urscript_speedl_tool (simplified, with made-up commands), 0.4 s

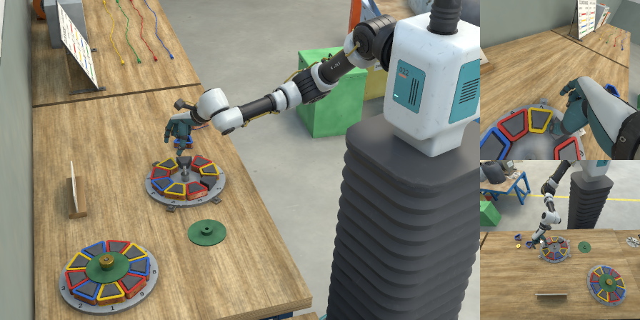R -213 1017 1558, -34 91 -22, -54 0 84, 47, tips 15 4 125, 15 88 125, 6 43 70, -10 40 62, -22 39 55. Base. Camera 1093, 0 57 82, 100 0 0

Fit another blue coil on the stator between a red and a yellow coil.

speedl(in_tool([-0.146, 0.166, -0.027, -0.49, 0.01, 1.13]), a=5)
rq_move(133)
set_thumb([0.000, 0.000, 0.000])
set_index([0.000, 0.000, 0.000])
set_middle([0.000, 0.000, 0.002])
set_ring([0.000, -0.001, 0.006])
set_little([0.000, 0.000, 0.004])
set_base([0.000, 0.000, 0.000])
